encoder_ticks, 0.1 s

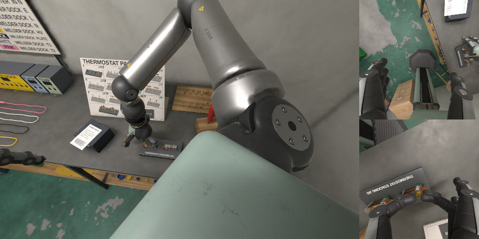R joints -66 141 45 124 -55 -1 155, 421 -218 55, 1 1 -100, 97 22 1, 7, tips 0 -14 129, 23 78 145, 0 11 131, -23 78 145. L joints 146 28 -110 121 -71 45 -88, 398 103 360, 0 0 -100, 0 -100 0, 126, tips 0 76 145, 23 -74 147, 0 -74 147, -23 -74 147. Torso joints 739. Base. Head -52 52. Camera 101 -60 638, 38 -48 -79, -79 -62 0
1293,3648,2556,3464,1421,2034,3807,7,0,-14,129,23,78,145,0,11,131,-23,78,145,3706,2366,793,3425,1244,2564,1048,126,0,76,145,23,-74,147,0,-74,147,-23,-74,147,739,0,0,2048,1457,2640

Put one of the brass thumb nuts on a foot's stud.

1292,3647,2556,3465,1420,2033,3903,0,0,-3,122,23,79,145,0,-6,120,-23,78,145,3707,2366,793,3424,1244,2565,1047,126,0,76,145,23,-74,147,0,-74,147,-23,-74,147,738,0,0,2048,1457,2640
